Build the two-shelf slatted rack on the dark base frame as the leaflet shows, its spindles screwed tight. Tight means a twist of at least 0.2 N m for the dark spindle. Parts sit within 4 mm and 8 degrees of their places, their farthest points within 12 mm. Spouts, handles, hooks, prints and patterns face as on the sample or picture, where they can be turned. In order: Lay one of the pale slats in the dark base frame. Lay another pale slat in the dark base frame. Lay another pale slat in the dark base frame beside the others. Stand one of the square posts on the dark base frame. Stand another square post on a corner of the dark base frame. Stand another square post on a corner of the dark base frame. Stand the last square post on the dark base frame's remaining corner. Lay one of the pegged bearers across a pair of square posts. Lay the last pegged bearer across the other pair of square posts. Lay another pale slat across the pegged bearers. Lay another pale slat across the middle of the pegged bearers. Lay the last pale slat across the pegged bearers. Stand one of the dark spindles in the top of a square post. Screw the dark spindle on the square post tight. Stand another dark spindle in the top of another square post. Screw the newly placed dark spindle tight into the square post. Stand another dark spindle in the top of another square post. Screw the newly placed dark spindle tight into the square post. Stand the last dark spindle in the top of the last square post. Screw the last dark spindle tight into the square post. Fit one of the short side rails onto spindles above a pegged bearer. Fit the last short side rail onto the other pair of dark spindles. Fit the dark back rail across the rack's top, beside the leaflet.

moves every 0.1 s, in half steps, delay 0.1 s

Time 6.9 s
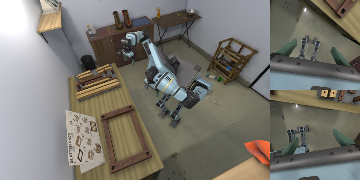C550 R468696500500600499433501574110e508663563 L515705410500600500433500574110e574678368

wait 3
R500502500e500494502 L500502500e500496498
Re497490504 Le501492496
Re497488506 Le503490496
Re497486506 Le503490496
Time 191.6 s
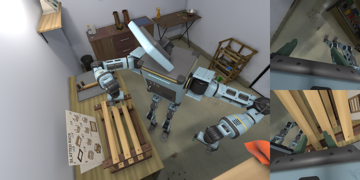C550 R451699379502600500400502493053e411659443 L595740313500600500420500561110e664669343

R468504560500520500500
R451506589500530500500
R440508608500538500500
R439510616500542500500
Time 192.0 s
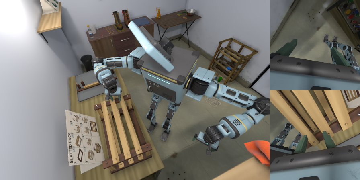C550 R443700393501600500401501510050e409660457 L594740313500600500420500561110e664669343

R440512618502542498500
R443514616502540498500
R444516619502540500500
R448518621502542500500
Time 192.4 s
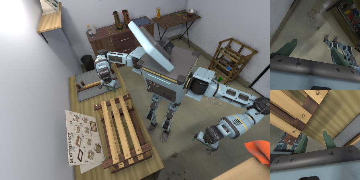C550 R430703419502600500408502540050e413662489 L595740313500600500420500561110e664669343

R452520622502542500500
R454524620500540500500e590504622
R458526621500540500496
R460528621500540500500
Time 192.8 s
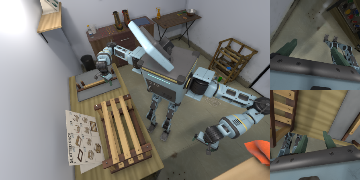C550 R420707445501600499425501566049e430663518 L595740313500600500420500561110e664669343

R464532624502540500500e601500577
R468534624502540500500e599502565
R470536623502540500500e593502551
R472538623502538500500e587500540
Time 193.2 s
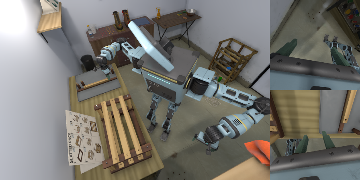C550 R412715476501600500452501588046e457663538 L595739313500600500420500561110e664669343

R476540622500538500500e578502531
R478542622500538502500e571504524
R480544622502538502500e560506518
R485546621502538500500e549508512
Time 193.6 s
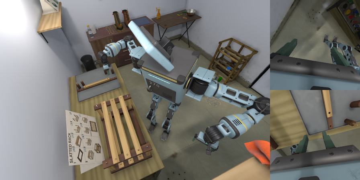C550 R407725503501600500479500598046e473664543 L595740313500600500420500561110e664669343

R487546621500538500500e539510508
R489550620500538500500e530514505
R489550618502536500500e520516503
R490546612502534500500e510518502
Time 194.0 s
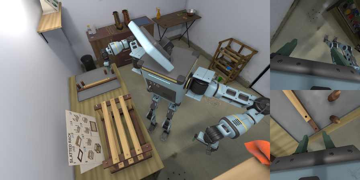C550 R406734526501600500504500600046e479666544 L595740313500600500420500561110e664669343

R492542600502530502500e504518501
R494532576502524502500e500516498
R496522552502516500500
R498510524502508500500
